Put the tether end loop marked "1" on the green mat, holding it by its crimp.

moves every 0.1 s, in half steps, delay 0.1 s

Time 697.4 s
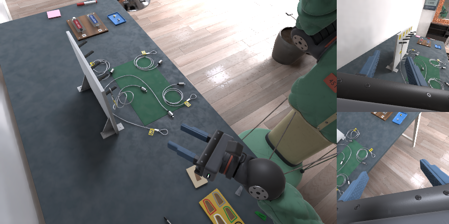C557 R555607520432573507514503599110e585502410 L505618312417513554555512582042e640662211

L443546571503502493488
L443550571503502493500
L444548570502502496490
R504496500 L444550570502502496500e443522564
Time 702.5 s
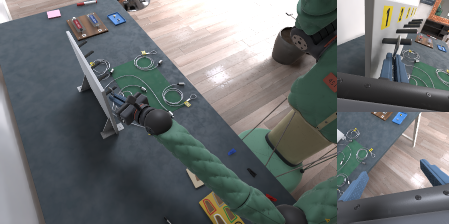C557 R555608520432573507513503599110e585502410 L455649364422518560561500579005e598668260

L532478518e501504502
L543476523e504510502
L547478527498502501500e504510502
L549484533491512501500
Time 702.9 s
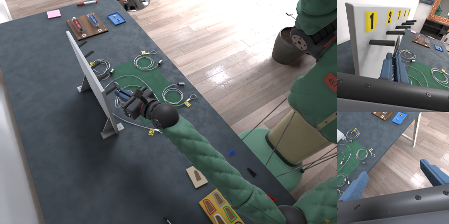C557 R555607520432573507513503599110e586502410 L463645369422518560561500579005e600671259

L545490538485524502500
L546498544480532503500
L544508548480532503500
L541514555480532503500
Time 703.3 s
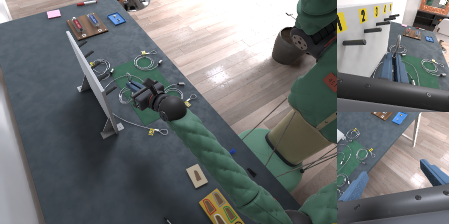C557 R555607520432573507513503599110e585502410 L472644378433524570574510567005e598657254

L539522558480532503500
L534526559480534503500
L528532560483534503500
L521536560483532503500
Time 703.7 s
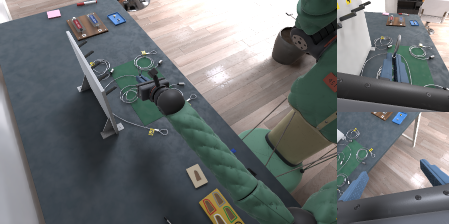C557 R555607520432573507513503599110e585502410 L479649389449533579586519548005e595653257

L515540554483530503500
L509542553482532502500
L502546553480532503500
L495550548480530505500
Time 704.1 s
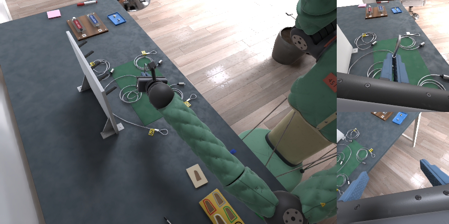C557 R555607520432573507513503599110e585502410 L481660403471544585595526519005e588656273

L488556545479530504500
L480558540479528504500
L474558535477526505500
L473560529474526507500
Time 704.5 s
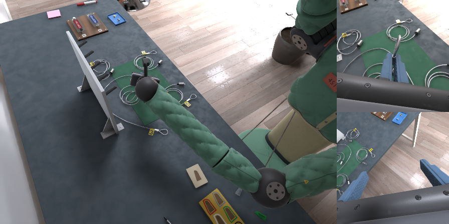C557 R555608520432573507514503599110e586502410 L478672411486555582595530496005e584655287

L473560524473522510500
L481558519471518511500
L492550514470512512500
L506534510467504516500
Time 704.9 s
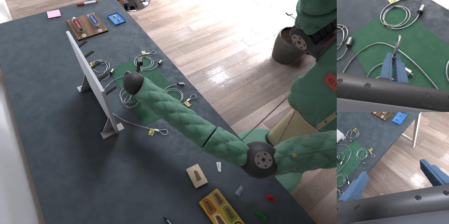C557 R555608520432573507513503599110e586502409 L472686417496570571591532473005e579649306

L520518506467498518500
L527508502469494519500
L528504499472490520500
L527502498475486520500
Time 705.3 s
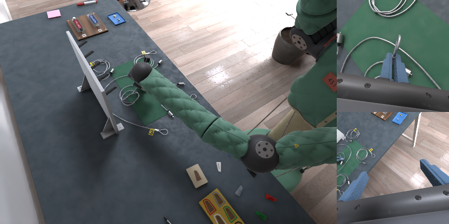C557 R555607520432573507513503599110e586502409 L476692419483586549586537465005e577638304

L526502500477484519500
L527504498477484519500
L526504496477482519500
L525502494477482519500
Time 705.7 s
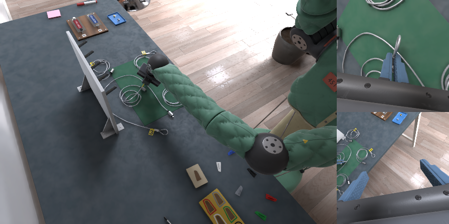C557 R555608520432573507513503599110e586502409 L481694419465589529584544468005e576627302

L522502494476482522500
L522502494476482522500
L520504495477482519500
L516502495480484517500
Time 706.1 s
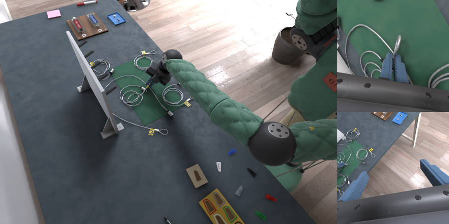C557 R555607520432573507513503599110e586502409 L485695418449586510581551471005e575619306

L512502497482486516500
L510500496486490511500
L508498497490494506500
L506498499495496503500e500520514
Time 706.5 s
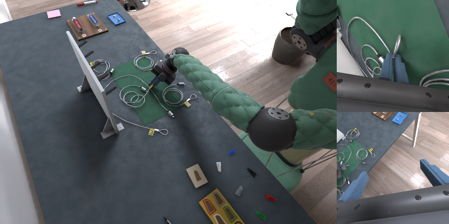C557 R555608520432573507513503599110e586502409 L487696417440579493577556471005e575614313

R503496498 L504500500497498502500e500532507
Le500524507
hold
hold
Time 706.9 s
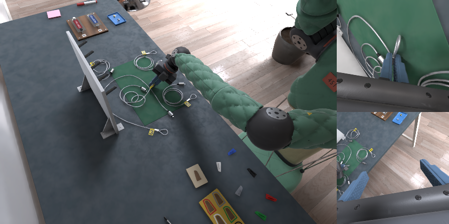C557 R555607520432573507513503599110e586502408 L487696417438578490577557471005e575616314

hold
L503498501500500500516
hold
hold
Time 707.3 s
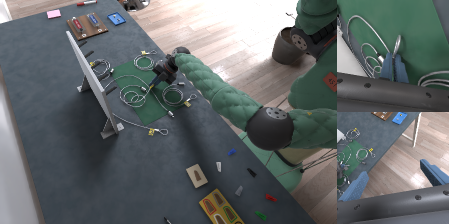C557 R555607520432573507513503599110e586502409 L487696417438578490577557471011e575616314

hold
hold
L506500499
L508496497501500497508
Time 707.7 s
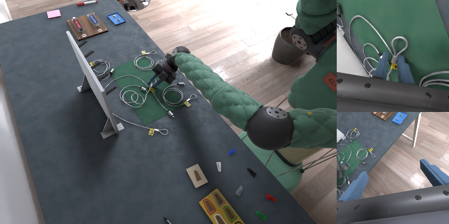C557 R555608520432573507513503599110e586502409 L487695417438577490576558471020e575615314

L510492501
R504496500 L515490502499500498509
L519480507
L524472509
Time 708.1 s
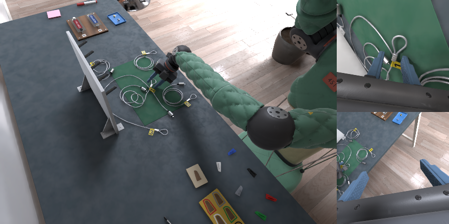C557 R555608520432573507513503599110e586502409 L489693418438578490577557471035e575614313

L532458506501500494500
L540448504503500489500
L541432498503500482500
L540424492502500477500
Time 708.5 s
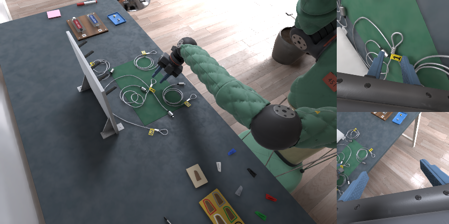C557 R555607520432573507513503599110e586502409 L497682419444583491581552472035e576608310

L531428485503500479500
L522442486504500483500
L512466493501500490500
hold
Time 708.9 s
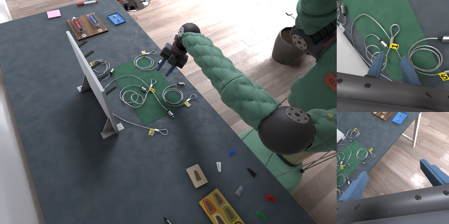C557 R555607520432573507513503599110e586502409 L501671416454589493586542473035e576603306

hold
hold
L503496498
hold
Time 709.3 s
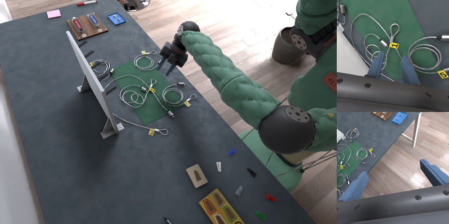C557 R555608520432573507513503599110e586502409 L501671416455589492587541473035e576603306

L503496498
L503496498
L503496498
hold
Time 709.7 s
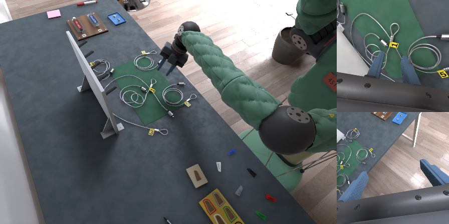C557 R555607520432573507513503599110e586502409 L501671416455589492587542473035e576603306

hold
hold
hold
hold
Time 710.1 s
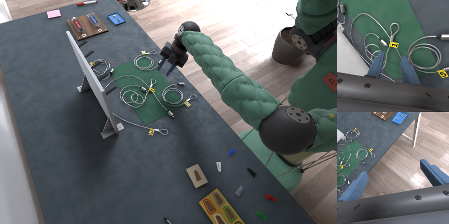C557 R555608520432573507513503599110e586502409 L501671416455589492587542473035e576602305

hold
hold
hold
hold
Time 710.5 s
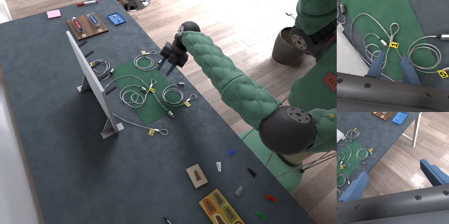C557 R555608520432573507513503599110e586502409 L501671416455589492587542473035e576602305

done
